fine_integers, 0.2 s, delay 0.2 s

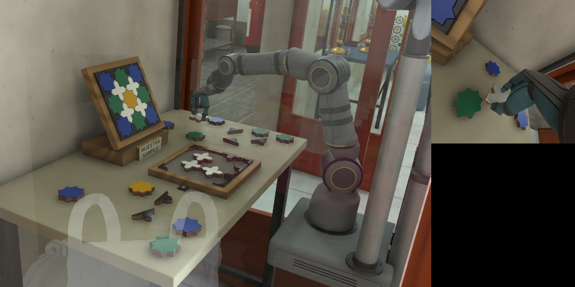R 543 -85 64, 1 0 -100, 95 -30 1, 15, tips 13 20 105, 13 57 105, 6 37 55. Base. Camera -100 1164 533, 39 -84 -37, -89 -45 8
54273,-8459,6395,25242,18580,52,1479,1294,1990,10457,1274,5745,10538,578,3712,5454,0,0,0

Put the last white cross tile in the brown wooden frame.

45873,709,6395,27157,15775,49,60,1386,3059,10160,1400,4663,10224,578,3812,5254,1,-3,1
